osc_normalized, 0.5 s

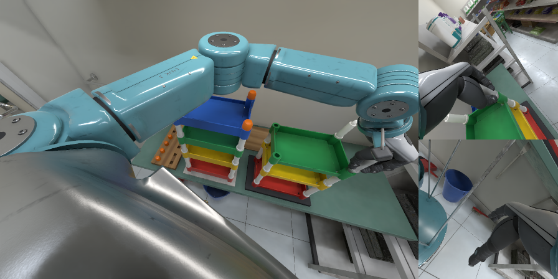R 129 -223 600, 4 -4 -100, 92 38 2, 96, tips 15 -12 123, 21 106 124, 4 106 125. L 463 -163 1129, 2 -1 -100, -44 90 -2, 10, tips 15 -33 124, 22 -58 125, 4 -58 125. Base. Head 38 53. Camera 95 46 1460, 47 37 -80, 62 -79 0

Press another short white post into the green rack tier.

[0.000, 0.000, 0.000, 0.000, 0.000, 0.000, -1.00, 0.000, 0.000, 0.000, 0.000, 0.000, 0.000, 0.000, 0.000, 0.000, 0.001, 0.006, -0.147, 0.000, 0.000, 0.000, 1.00, 0.009, -0.004, -0.001, 0.000, 0.000, 0.000, 0.000, 0.000, 0.000, 0.000, 0.000, 0.000, 0.000, 0.000]
